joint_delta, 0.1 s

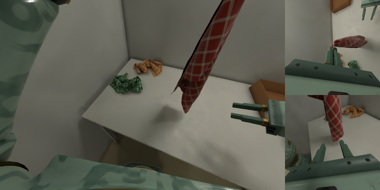R joints 104 104 -110 124 153 -50 -61, 379 -317 227, 41 78 -48, 89 -47 0, 47. L joints 128 -9 -52 55 118 -116 -18, 492 -128 610, 46 -48 -75, -64 41 -65, 2. Torso joints 321. Base. Head 9 52. Camera 147 11 551, 61 9 -78, 15 -99 0

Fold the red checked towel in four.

R494494492508484522494500 L502500489498485522563498 B500500500
